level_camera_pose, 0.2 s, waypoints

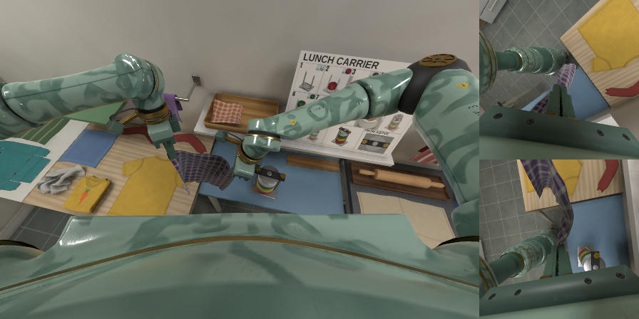R -17 476 220, -34 94 3, 15 2 99, 2. L -198 405 242, 2 97 -26, -43 24 87, 2. Base. Camera 908, 0 88 48, 100 0 0
R496619305466594503515502599002 L450601310502597474457524587002 B500500500

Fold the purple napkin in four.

R496618304473596503516502599001 L449603310501598479469520593000
